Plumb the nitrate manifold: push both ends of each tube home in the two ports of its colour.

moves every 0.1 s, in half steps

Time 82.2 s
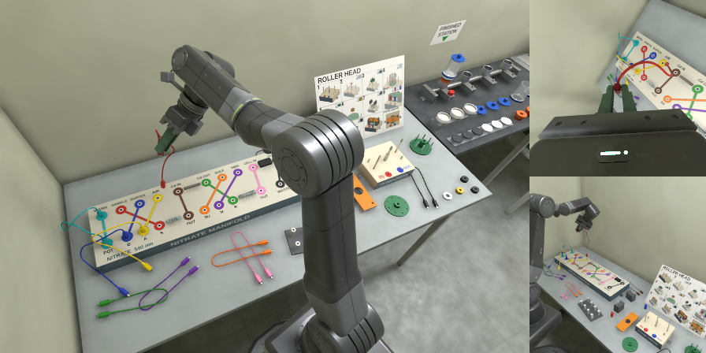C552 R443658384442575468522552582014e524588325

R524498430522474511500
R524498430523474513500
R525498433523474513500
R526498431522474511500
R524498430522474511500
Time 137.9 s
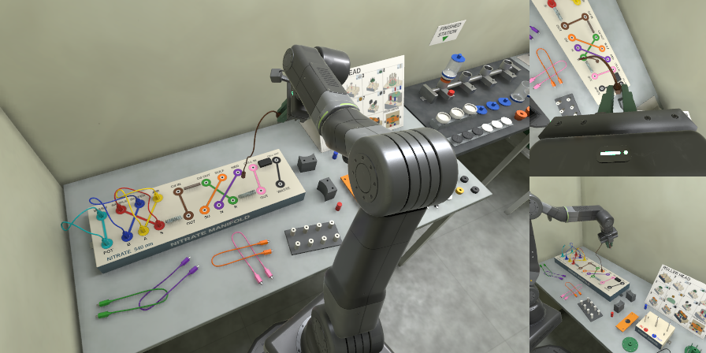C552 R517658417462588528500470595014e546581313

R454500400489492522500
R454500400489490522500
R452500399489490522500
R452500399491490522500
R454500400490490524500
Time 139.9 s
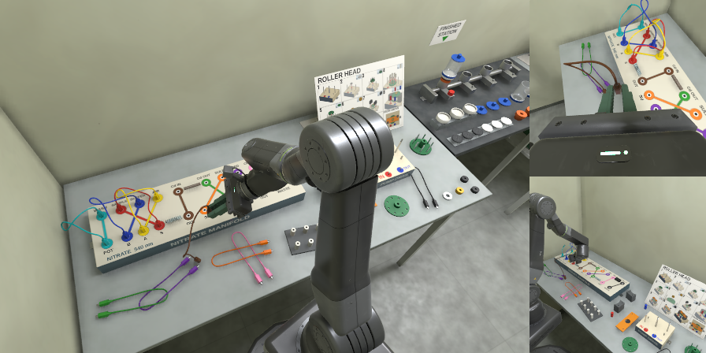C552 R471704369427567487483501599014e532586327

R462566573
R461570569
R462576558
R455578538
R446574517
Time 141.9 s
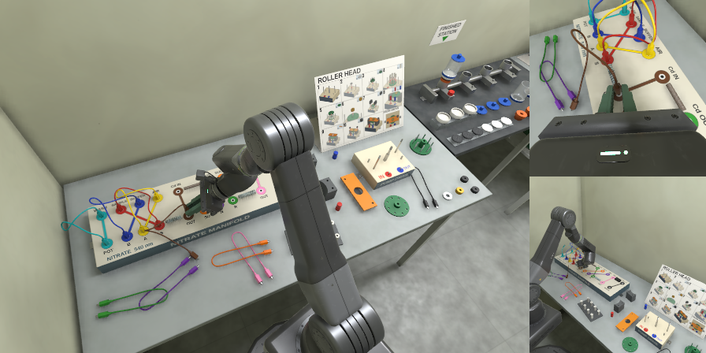C552 R449731386427567487483501599014e511608353

hold
hold
hold
hold
R500504500
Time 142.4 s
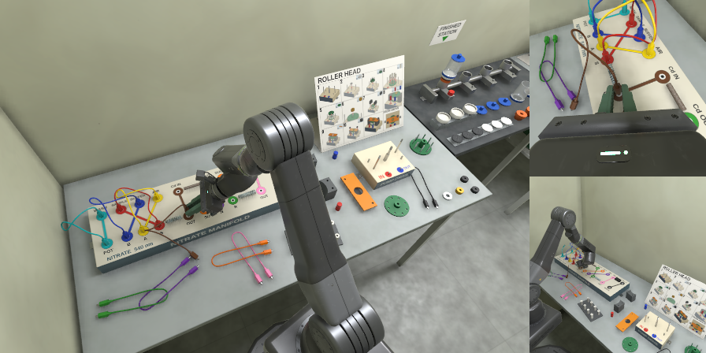C552 R449731386427567487483501599014e511608353

R498512499
R498518499
R501520498
R503524499
R503530499
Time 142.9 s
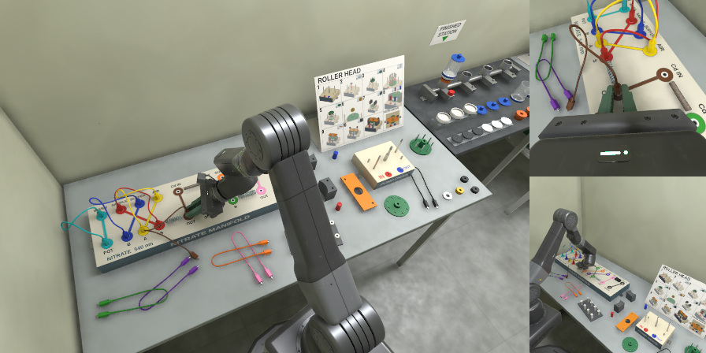C552 R449735386426566487483501599014e510611356

R503536499
R501534498
R501534498
R501532498
R501514498
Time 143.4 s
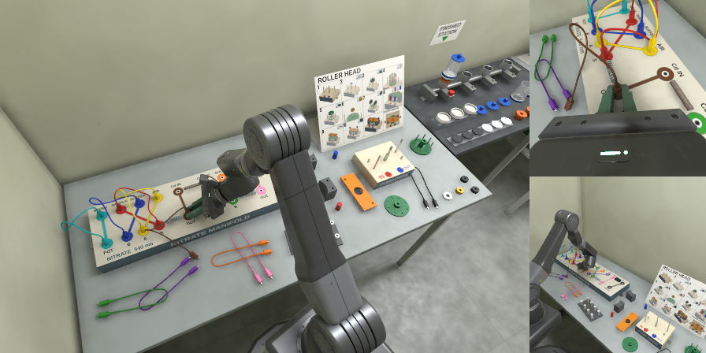C552 R449736386424563487483500599014e510613358

R501498498
R501494498
hold
R501494498
hold
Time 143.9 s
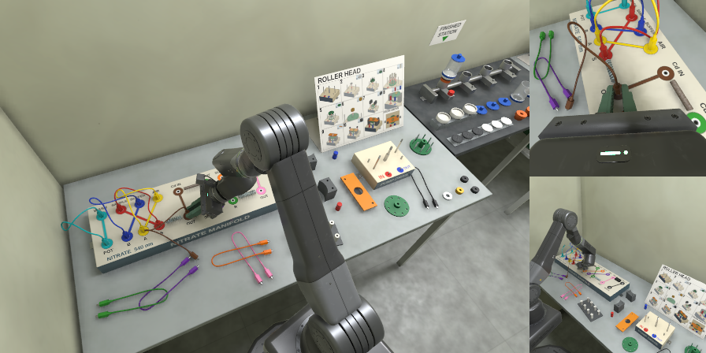C552 R449736386427567487483501599014e510611356

hold
hold
hold
hold
hold
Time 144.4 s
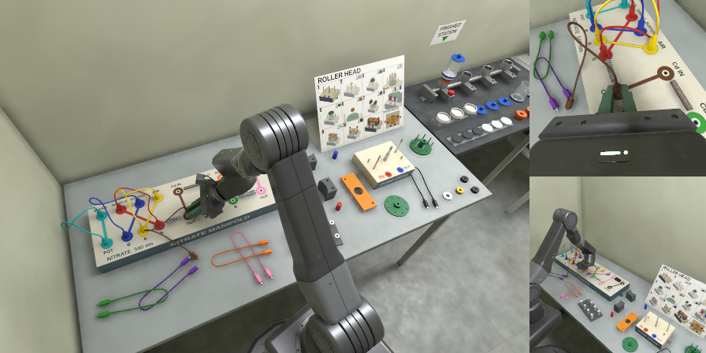C552 R449736386427567487483501599014e510611356

hold
hold
R501496498
R501498498499500502510
hold
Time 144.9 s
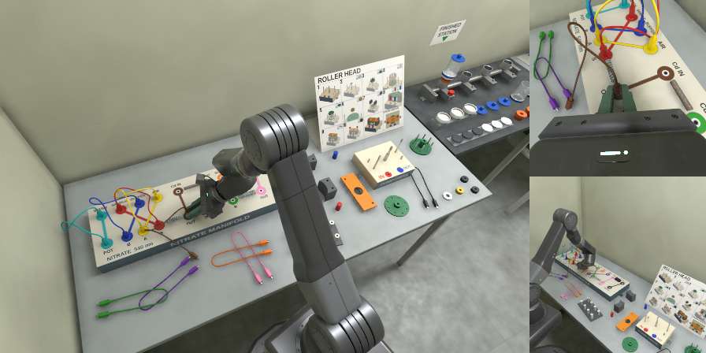C552 R449736386427567487483501599016e510611356

hold
hold
R507496499
R524476499
R543454496499502497500
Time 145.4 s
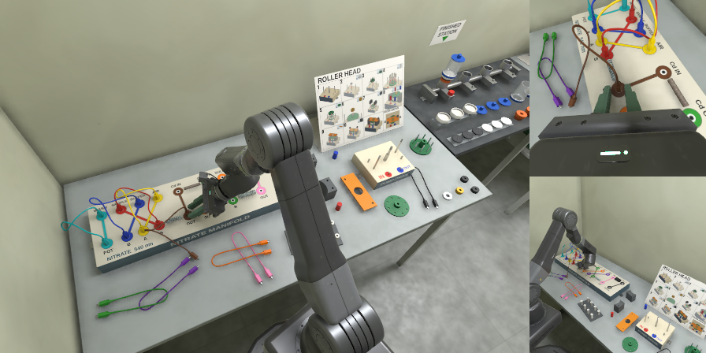C552 R452732386427567487483501599024e512610355

R552436484490504492500
R550428473479506483500
R545428462476506475500
R541428456477506471500
R537430452480508468500
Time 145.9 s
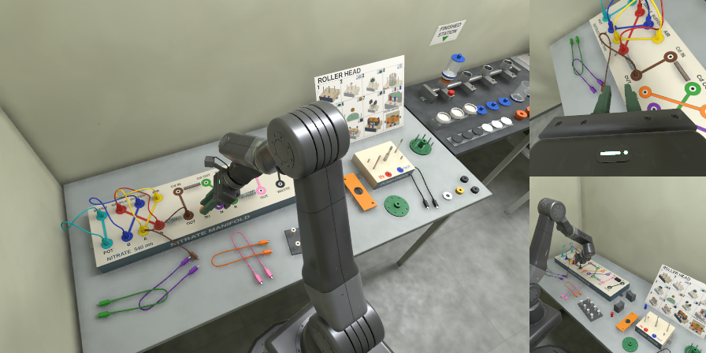C552 R464715379438575479490520598024e521595339

R529432449484508465500
R512442444486504464500
R492458445491502464500
R469490459493500463500
R456518476494500461500
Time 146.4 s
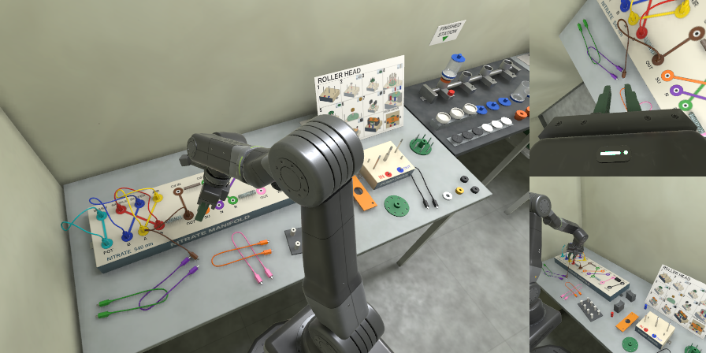C552 R463703365468590471505532595024e522588323

R456538486496504462500
R466544488497506464500
R477548488500508463500
R481548488503508465500
R486548486505508465500
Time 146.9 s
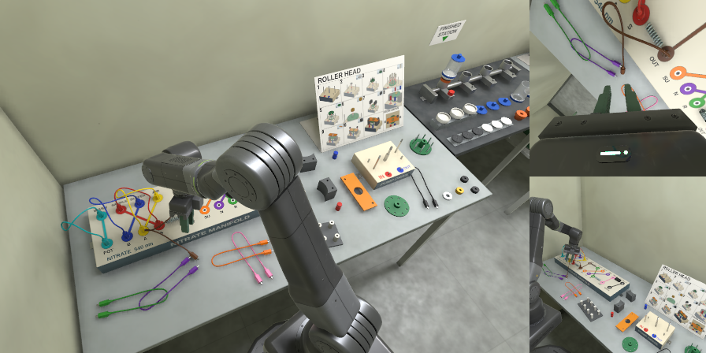C552 R455716362499596471522528593024e503597327

R492548488508510464500
R496548490510510465500
R496546488512510466500
R498546488515508467500
R500544489516506470500
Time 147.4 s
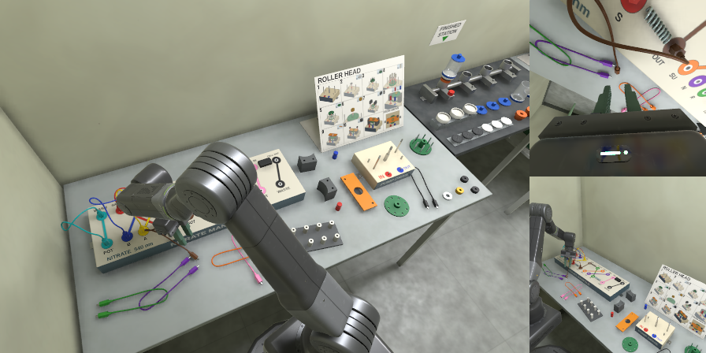C552 R453728360526594479535511593024e487608326

R500544489512506477500
R502538490507504483500
R502522494504500491500
R503506499
hold
hold
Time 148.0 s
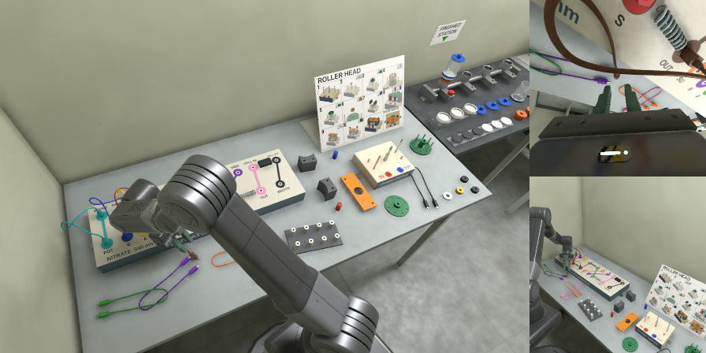C552 R453736358539591484538500592024e478615326

hold
hold
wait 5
R509508499496500511500
R519518497490500520500
R523520496488498525500
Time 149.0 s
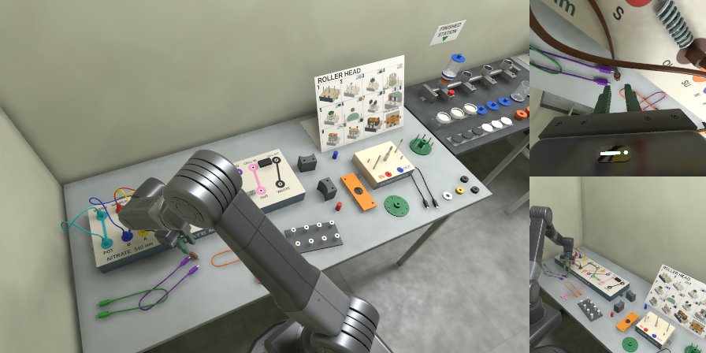C552 R455739358530593480538508592024e481614327

R519524495487498527500
R517526496487498527500
R514526497487498527500
R508526497488498523500
R500526496491498518500
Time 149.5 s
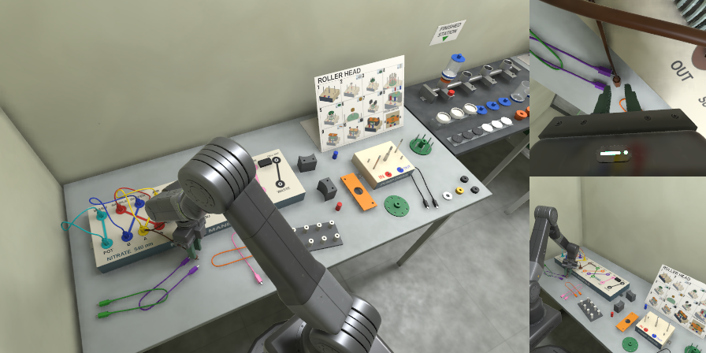C552 R458746357508595470532527591024e486613334

R493522495494498510500
R493514497
R496508499
hold
hold
R502498501500500500476
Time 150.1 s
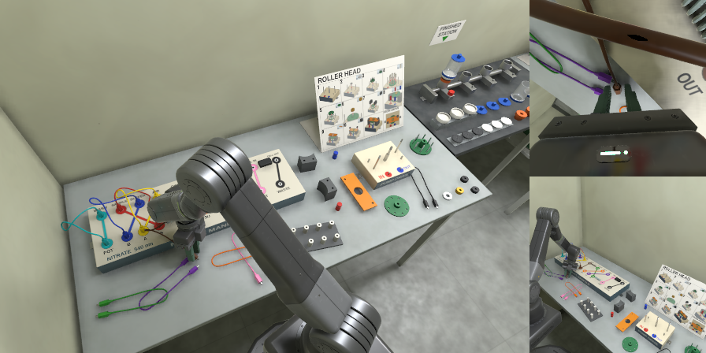C552 R457749356505594468530529591024e484615336

hold
hold
R501498498
hold
hold
hold
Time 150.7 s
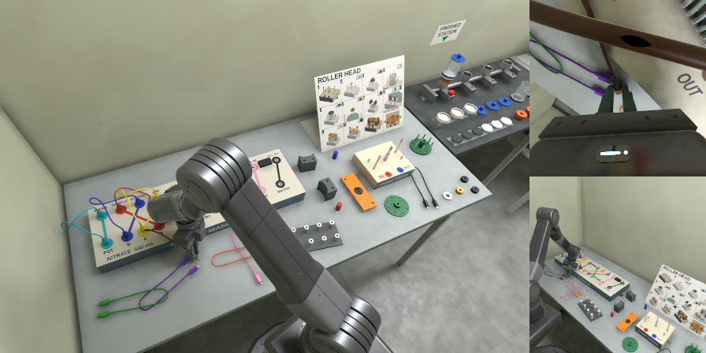C552 R456749356505594468530529591014e484615336

R516472502501500503500
R526442506501496507500
R523422507503490519500
R510414513505486526500
R501416530507484531500
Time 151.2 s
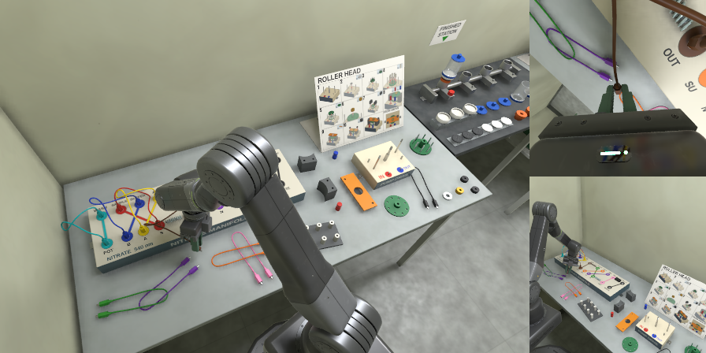C552 R460734358495595470521530593014e497603331

R496428548506482533500
R493446566506482533500
R491462581507484531500
R489474586507484531500
R484482586506482533500
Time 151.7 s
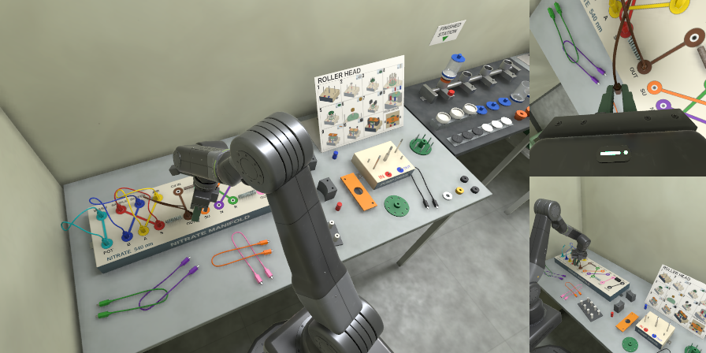C552 R458721377471592474496526596014e508599336

R480490587506482533500
R476494585506484533500
R473496584506484533500
R471500583508484533500
R466504583508484533500
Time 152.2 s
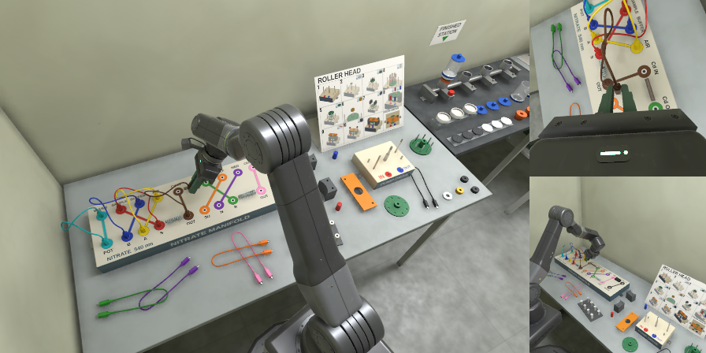C552 R451719401449582473474515595014e510609353

R464508583506484533500
R463516580507484531500
R463528569506486528500
R467544523505490519500
R472554474503496510500
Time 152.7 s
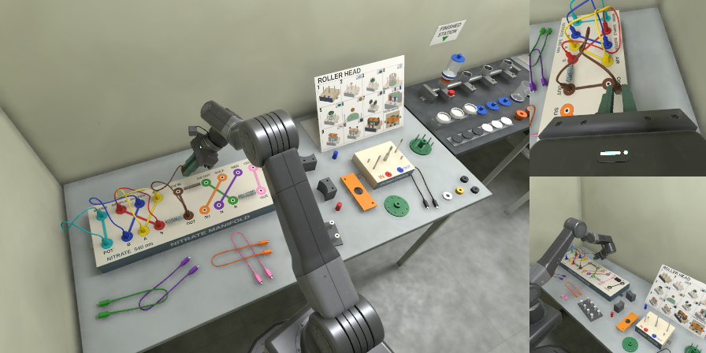C552 R442727419434568469458501591014e508627369

R477536445
R482514448
R491502468
hold
hold
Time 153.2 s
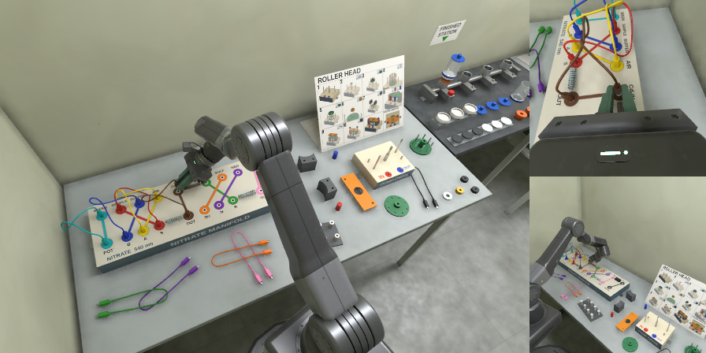C552 R437732410433567469458500591014e504626366

R501498498
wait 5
R499498497
hold
hold
hold
